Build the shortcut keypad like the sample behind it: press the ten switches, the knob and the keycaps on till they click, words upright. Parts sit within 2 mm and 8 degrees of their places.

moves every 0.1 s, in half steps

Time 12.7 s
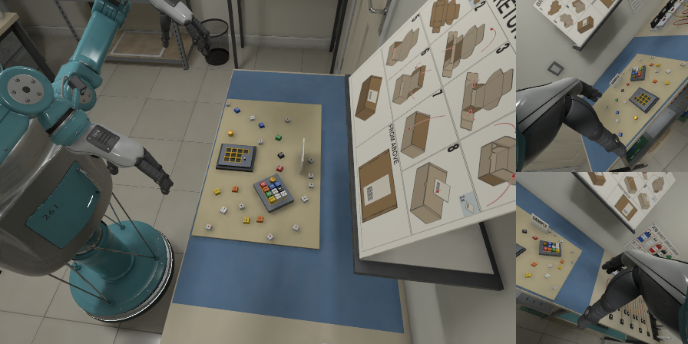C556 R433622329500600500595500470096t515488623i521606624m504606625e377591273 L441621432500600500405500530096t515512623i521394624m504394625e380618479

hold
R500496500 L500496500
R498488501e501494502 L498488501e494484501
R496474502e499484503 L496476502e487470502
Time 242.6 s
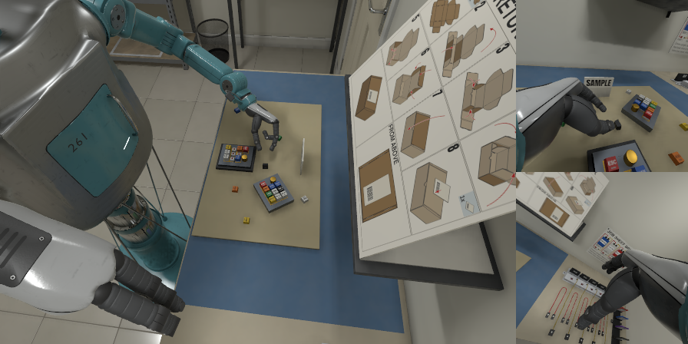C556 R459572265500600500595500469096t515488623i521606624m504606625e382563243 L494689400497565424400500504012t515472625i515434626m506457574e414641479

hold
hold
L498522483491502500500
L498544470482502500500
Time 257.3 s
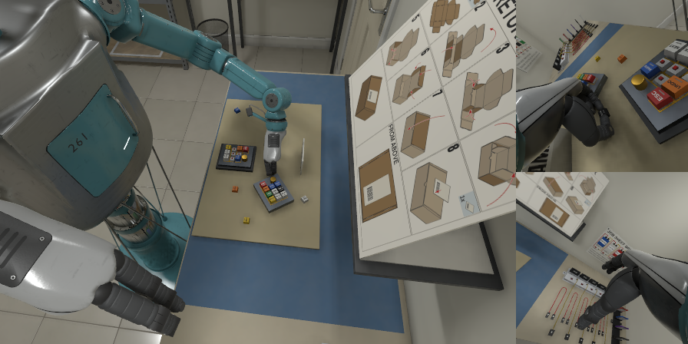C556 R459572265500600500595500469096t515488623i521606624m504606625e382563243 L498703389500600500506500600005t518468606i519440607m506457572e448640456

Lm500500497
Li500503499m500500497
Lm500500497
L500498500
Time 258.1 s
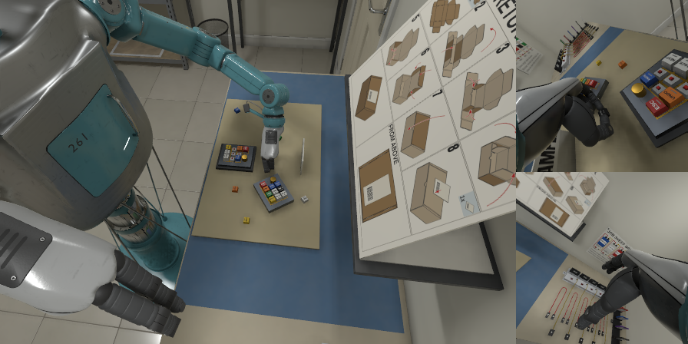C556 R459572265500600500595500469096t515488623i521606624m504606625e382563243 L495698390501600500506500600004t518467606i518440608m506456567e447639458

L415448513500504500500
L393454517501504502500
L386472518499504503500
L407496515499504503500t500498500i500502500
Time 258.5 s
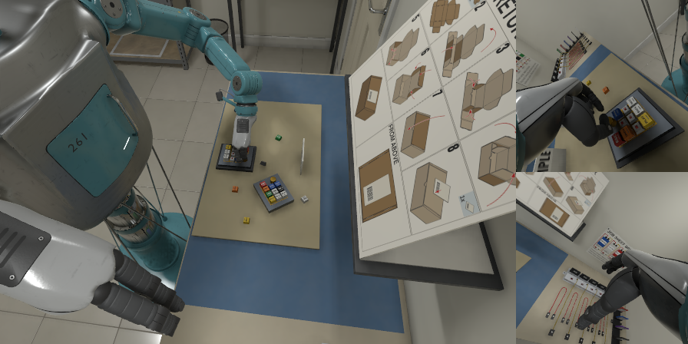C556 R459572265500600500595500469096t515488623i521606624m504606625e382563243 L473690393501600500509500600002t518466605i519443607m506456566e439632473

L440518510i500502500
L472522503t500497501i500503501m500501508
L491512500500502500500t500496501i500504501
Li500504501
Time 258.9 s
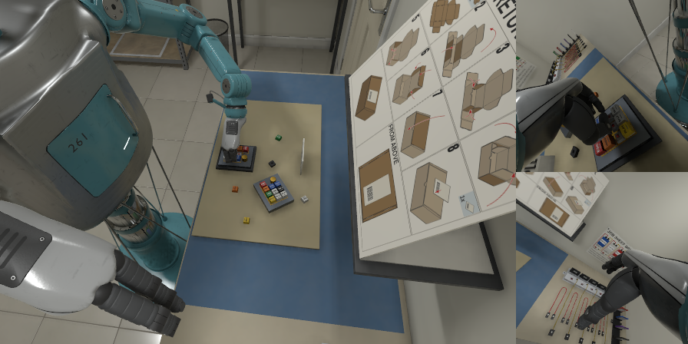C556 R459572265500600500595500469096t515488623i521606624m504606625e382563243 L468693394500600500510500600000t518462606i519446608m506457573e435631477

Lt500497500i501504500
L506498499t500504500i499494500
L528494497t500510500i499487499
L555492495t500512501i498486499
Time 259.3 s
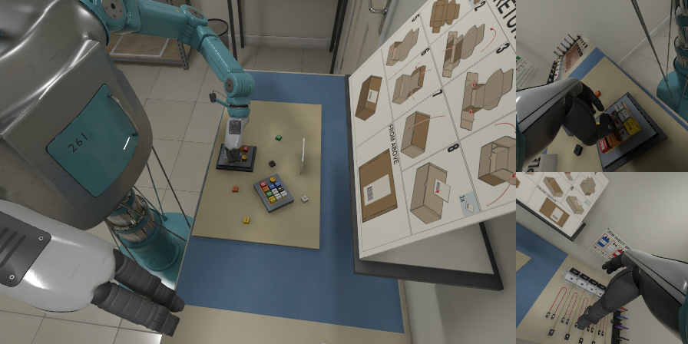C556 R459572265500600500595500469096t515488623i521606624m504606625e382563243 L472692394500600500510500600005t518468606i518439608m506457574e436632476

L583502492
L594512491t499504500
L577518493t500501499
L549516496
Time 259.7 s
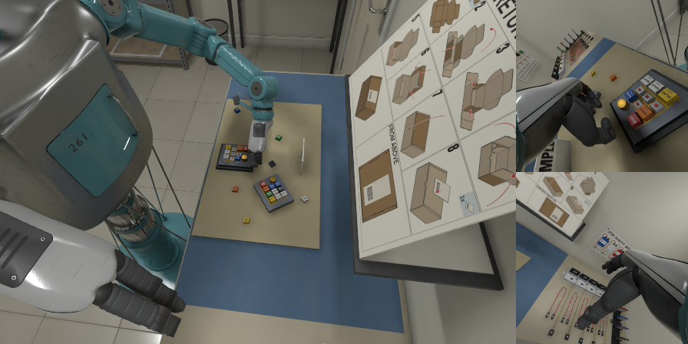C556 R459572265500600500595500469096t515488623i521606624m504606625e382563243 L488695392500600500510500599013t517473606i517433607m506457574e444635466

L521510498
hold
hold
hold
Lt500501503i499498504
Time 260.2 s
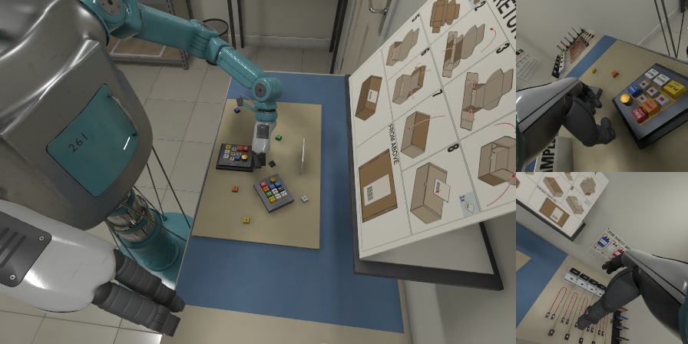C556 R459572265500600500595500469096t515488623i521606624m504606625e382563243 L490696392500600500510500599013t517473606i517433607m506457574e445636464

Lt501509511i498489513
Lt501522517i498475517
Lt499532514i499468511
Lt500529506i501478504
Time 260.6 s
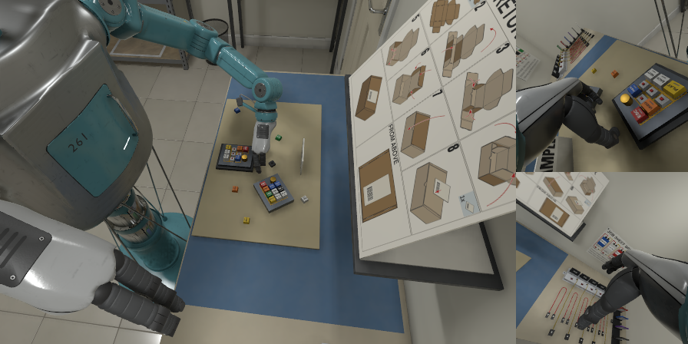C556 R459572265500600500595500469096t515488623i521606624m504606625e382563243 L490696392500600500510500599048t518494624i515406625m506457574e445636464

Lt497517500i501488499
Lt498507498
hold
hold
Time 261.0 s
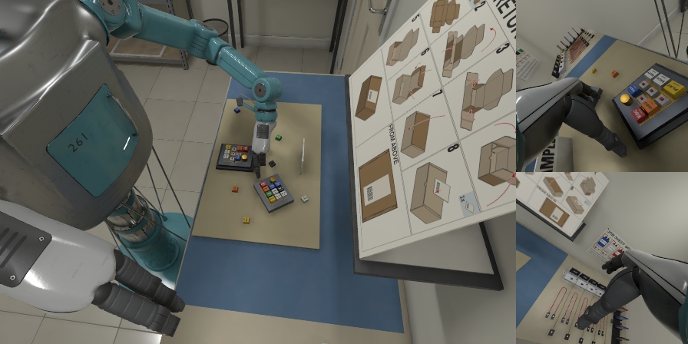C556 R459572265500600500595500469096t515488623i521606624m504606625e382563243 L490696392500600500510500600071t516512623i516395624m506457574e445636464

hold
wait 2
L500498500500498500500t500496501i500504501
L500494500499496498500t500490502i500513502
L500494500499494494500t500486501i500517501
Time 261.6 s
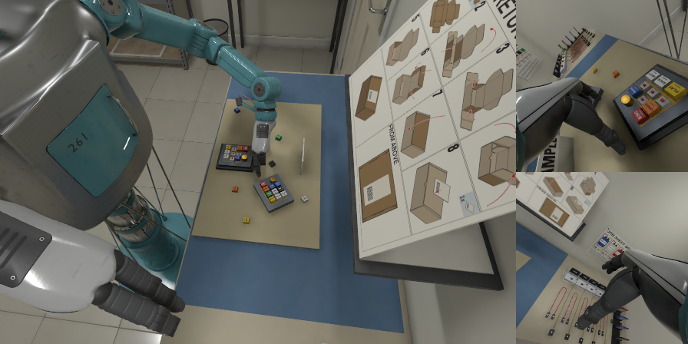C556 R459572265500600500595500469096t515488623i521606624m504606625e382563243 L490695392501600500508500600061t516506624i516404625m506457574e445636465

L503494501500492491500t499488501i499514501
L502492499499488489500i500512500
L501494497500484487500i500512500
L501496497500482482500t500498498i500511500
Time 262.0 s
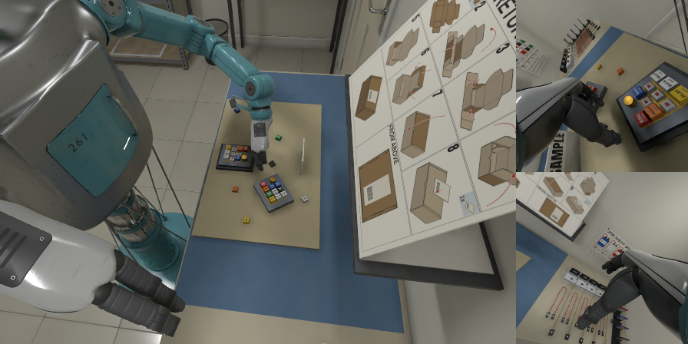C556 R459572265500600500595500469096t515488623i521606624m504606625e382563243 L491693392510599500498500600042t515496625i515421625m506457574e442635468

L501496497501480479500t500493499i500512500
L501496497503478479500t500490500i500512500
L503496496503478479500t500489500i500506500
L502498495503478479500t500489500i500505500
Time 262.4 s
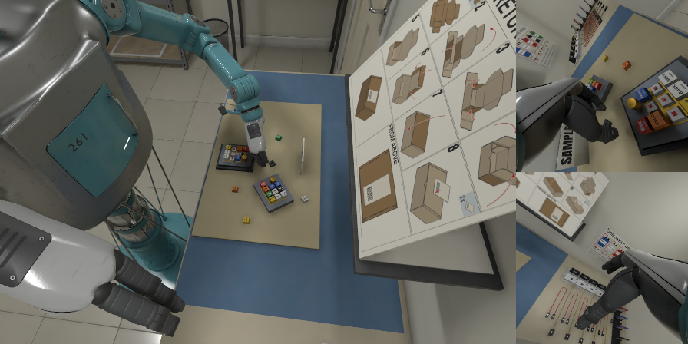C556 R459572265500600500595500469096t515488623i521606624m504606625e382563243 L492693391525597505483500598025t515485625i515432626m506457574e438636471

L501500493503478479500t500490500
L501500493505478479500t500489500
L504500494507478479500t500498499i500504499m500500499
L504500494507478479500t500499500i499500500m500499500
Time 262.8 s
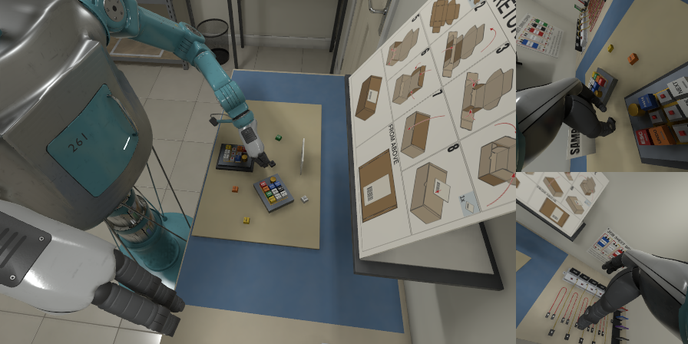C556 R459572265500600500595500469096t515488623i521606624m504606625e382563243 L493692390538592513467500594015t515476624i515436625m506457574e433642469

L504502494507478479500t500499500i500501500
L504502496508478480500t500494499i500503499m500500499
L504502494509480482500t500498500i500499500m500500501
L504502494510482484500t500498500
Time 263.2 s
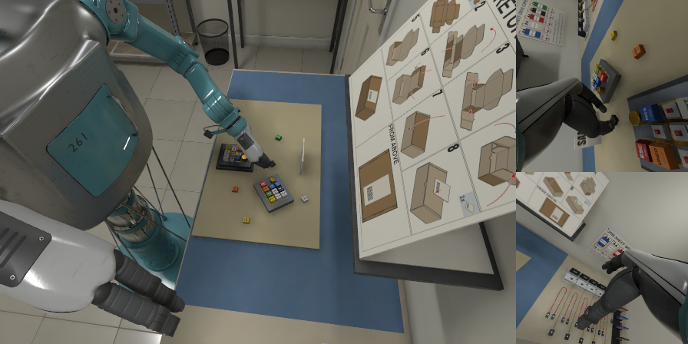C556 R459572265500600500595500469096t515488623i521606624m504606625e382563243 L494693390547585525453500588012t515473624i515436625m506456574e427649464

L504504494508484485500m500500501
L503504496507486488500
L503504496506488490500
L503504496507490492500
